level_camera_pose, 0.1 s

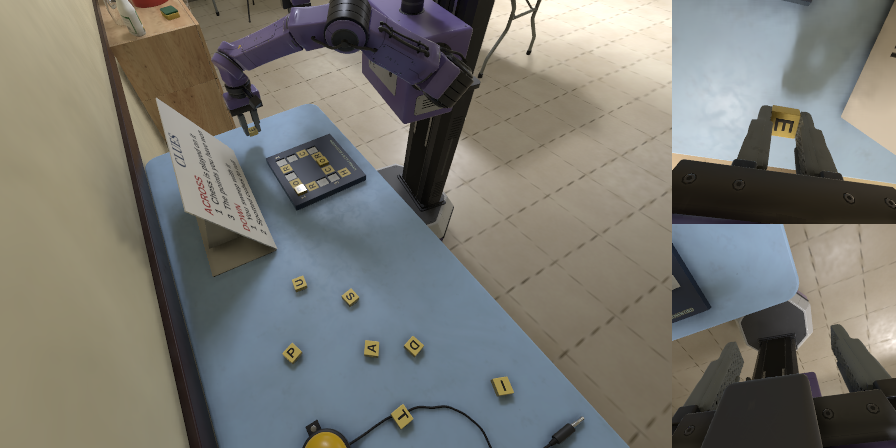R -122 427 1019, 0 100 0, -34 0 94, 94. L -293 613 838, 0 100 0, -88 0 -48, 27. Base. Camera 673, -4 80 60, 100 5 0
R469607505500600500466500594094 L427653460500600500412500452027 B500500500

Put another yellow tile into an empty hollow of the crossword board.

L430651458500600500412500452000
